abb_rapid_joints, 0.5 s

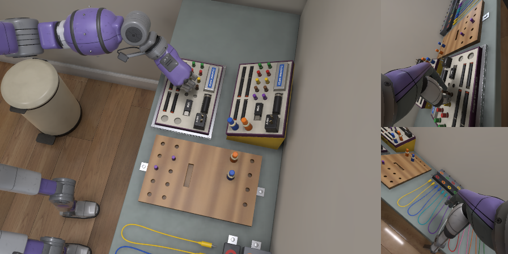R joints 24 33 -12 144 21 -103 33, 362 -192 129, -10 0 -99, 99 0 -10, 96, tips 15 -12 123, 21 106 124, 4 106 125, -13 107 122. L joints 27 37 6 90 63 -55 -69, 514 372 29, 37 19 -91, -63 77 -9, 6, tips 15 -32 124, 16 -61 125, 6 -44 68, -10 -41 61. Torso joints 449. Base. Camera 572 -119 914, -4 37 -93, 100 7 -2
T_ROB_R: MoveAbsJ [24.1,32.6,-11.8,143.8,20.8,-103.3,33.3], vmax, fine, tool0;
T_ROB_R: g_MoveTo 96.0;
T_ROB_R: Set_thumb [14.9,-12.0,123.1];
T_ROB_R: Set_index [21.1,105.6,124.2];
T_ROB_R: Set_middle [3.9,106.3,125.3];
T_ROB_R: Set_ring [-12.5,106.7,121.6];
T_ROB_L: MoveAbsJ [26.7,37.3,5.7,90.1,62.9,-55.2,-69.0], vmax, fine, tool0;
T_ROB_L: g_MoveTo 6.0;
T_ROB_L: Set_thumb [14.9,-32.0,124.4];
T_ROB_L: Set_index [16.0,-61.5,125.3];
T_ROB_L: Set_middle [6.5,-44.5,68.2];
T_ROB_L: Set_ring [-9.9,-40.8,61.2];
Set_torso [449.1];
Set_base [0.0,0.0,0.0];

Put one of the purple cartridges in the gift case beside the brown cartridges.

T_ROB_L: MoveAbsJ [26.2,32.3,-0.6,106.7,45.3,-61.3,-50.4], vmax, fine, tool0;
T_ROB_L: g_MoveTo 7.2;
T_ROB_L: Set_thumb [15.0,-31.1,124.4];
T_ROB_L: Set_index [15.1,-62.6,125.4];
T_ROB_L: Set_middle [6.5,-44.6,72.2];
T_ROB_L: Set_ring [-9.9,-40.2,65.8];
